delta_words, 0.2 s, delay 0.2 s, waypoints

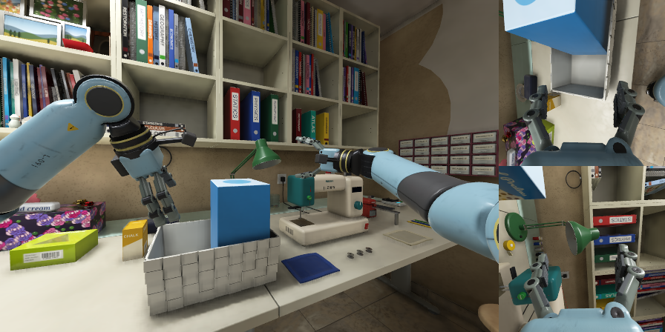R 171 -18 589, -64 -9 76, 6 -100 -7, 104. L -182 91 386, 18 83 53, 32 46 -83, 104. Head 23 1. Camera 341, 0 2 100, 100 0 0

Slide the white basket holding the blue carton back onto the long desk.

R right 0 ccw 1 L left 3 up 19 away 3 tipaway 3 tipleft 1 E502504
